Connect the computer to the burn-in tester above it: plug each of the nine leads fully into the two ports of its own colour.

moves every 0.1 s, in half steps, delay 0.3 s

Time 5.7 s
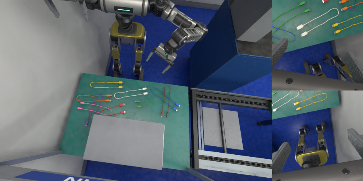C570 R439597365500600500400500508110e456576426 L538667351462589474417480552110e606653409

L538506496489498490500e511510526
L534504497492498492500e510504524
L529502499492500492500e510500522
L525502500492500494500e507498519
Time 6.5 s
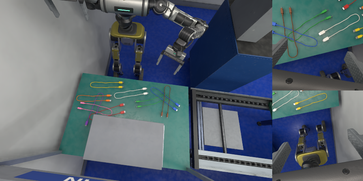C570 R439597365500600500400500508110e456576426 L554669349473587458414498552110e611656421

hold
hold
hold
B500500502
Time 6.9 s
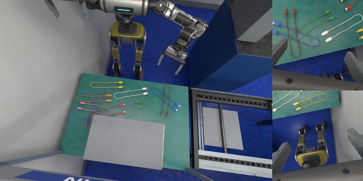C570 R439597365500600500400500508110e456576426 L555669349474587457414500552110e611656421

B500500509
B500500520
R502500499 B500500531
L502500501 B500500540
R502500499 B500500549
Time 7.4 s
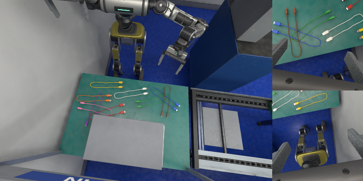C570 R440597364500600500400500507110e457576426 L556669350475587457414500551110e611656422

L501500502 B500500557
B500500564
B500500569
B500500574
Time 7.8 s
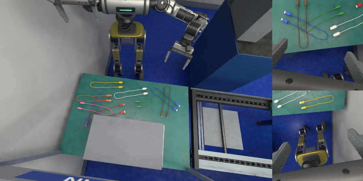C570 R454597358500600500400500493110e463576421 L571669361481587454408500538110e616656443

R502500499 L501500502 B500500578
B500500580
B500500580
B500500579
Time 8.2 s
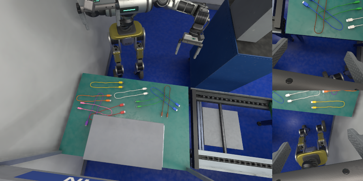C570 R478597354500600500404500472110e473577416 L591669381491587451402500518110e618655472

B500500576
B500500573
B500500568
R498500501 B500500562
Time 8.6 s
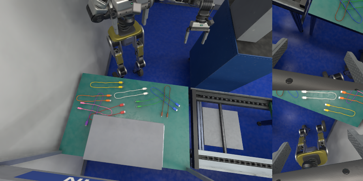C570 R505597354500600500413500450110e485577414 L608669408503587450400500494110e612655502

B500500554
L499500498 B500500546
B500500537
B500500527
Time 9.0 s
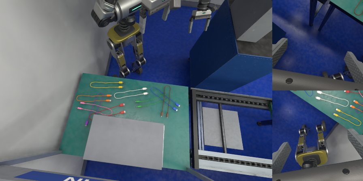C570 R526597360500600500425500434110e494577415 L617669433513587452403500474110e603655525

R498500499 B500500517
L499500496
B507500501
B520500499
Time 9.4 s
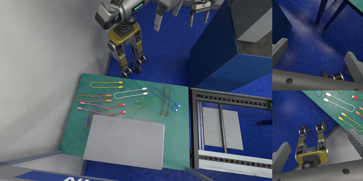C570 R536597364500600500432500426110e499576415 L619669446518587453407500464110e597655535

B534500500
B545500500
R503502497 B554500500
B559500500
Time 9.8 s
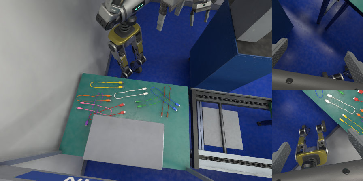C570 R540597361501600500433500426110e504576410 L623669443519586453407500464110e603656529

L502502499 B562500500
B560500500
B555500500
B547500500
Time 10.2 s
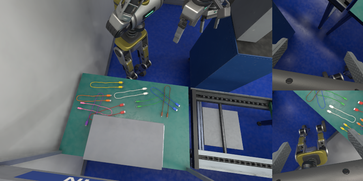C570 R558597345500600500433500426110e522576393 L641669427518587453407500464110e621656512

B536500500
B524500500
hold
B502500495
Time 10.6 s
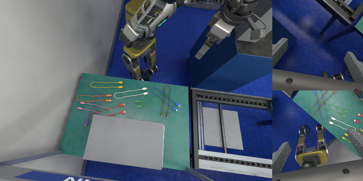C570 R575597329500600500433500426110e538576379 L658669411518587454407500464110e637656498

B500500487
B502500477
B503500467
R499500498 L501500498 B505500458
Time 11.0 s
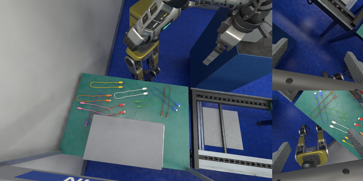C570 R577597326500600500432500427110e539576377 L661669407518587453406500465110e640656495

L499498498 B505500450
R498500499 B506500442
B507499435
L498500499 B507499430
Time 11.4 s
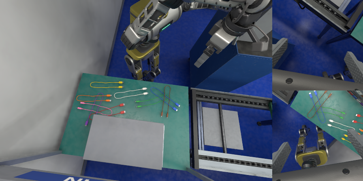C570 R567597321500600500424500435110e534576375 L659669392513587452403500475110e649656479

B507499425
B508500422
L500500500 B508500420
B508500420
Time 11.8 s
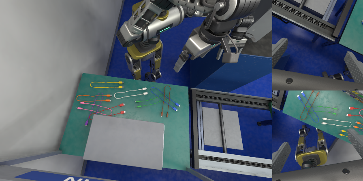C570 R547597313500600500413500451110e525576373 L651669364503587450400500495110e659656451

B508499420
R498500501 B508499422
B507499425
B506500429
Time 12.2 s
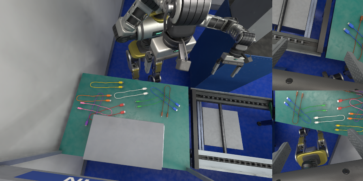C570 R525597309500600500404500470110e518576373 L638669338492587451401500516110e663656425

B506500435
B506500442
B505499449
B504500457
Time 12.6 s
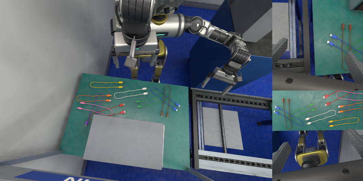C570 R498597312500600500400500495110e506576375 L614669311480587454408500540110e660656385

L502500501 B503500466
R504500499 B503500476
L502500501 B502500486
hold
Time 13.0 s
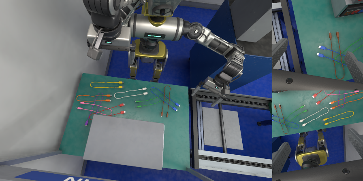C570 R482597316500600500401500510110e501576377 L598669298474587458415500553110e655656367

L502500501
hold
hold
hold
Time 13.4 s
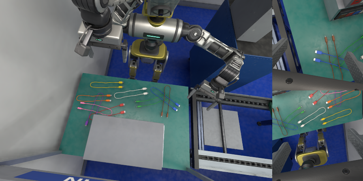C570 R479597317500600500401500514110e500576378 L594669296472587459417500556110e654656364

hold
hold
R499498496498502499500
R496498493497504495500
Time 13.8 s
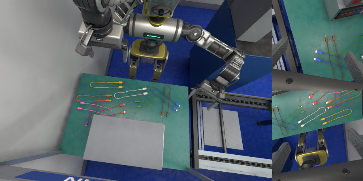C570 R480597317500600500401500514110e500576378 L594669296472587459417500556110e654656364

R494496491494506493500
R491494488492508494500e496502493
R490492486492510492500e495504489
R489490482491512490500e491502488
R486488479489514488500e487502489
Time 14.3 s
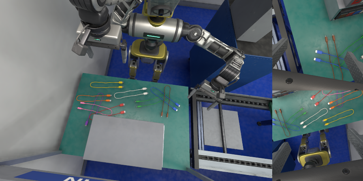C570 R479597316503600496402504517110e499576377 L594669296472587459417500556110e654656364

R484486477484516488500e487502489
R481484474484518486500e484502488
R478480471483518484500e482502486
R476476469481520484500e481504484
